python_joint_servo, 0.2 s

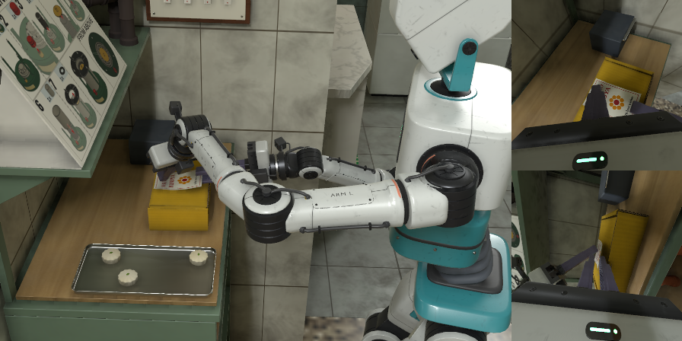R joints 10 -1 -33 108 -24 -40 116, 590 5 96, 95 28 -15, -15 -5 -99, 13. L joints 83 23 -82 71 77 -54 8, 679 30 95, 47 -41 -78, -66 -76 0, 0. Torso joints 358. Base. Camera 133 1212 964, 22 -81 -55, -96 -28 3
right.servo_j([0.173, -0.010, -0.581, 1.886, -0.421, -0.696, 2.033])
right.gripper.move(0.013)
left.servo_j([1.440, 0.400, -1.434, 1.241, 1.341, -0.945, 0.142])
left.gripper.move(0.000)
torso.move(0.358)
base.move(0.000, 0.000, 0.000)

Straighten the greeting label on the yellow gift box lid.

right.servo_j([0.099, 0.022, -0.584, 1.987, -0.422, -0.716, 2.017])
left.servo_j([1.435, 0.394, -1.437, 1.230, 1.344, -0.945, 0.136])
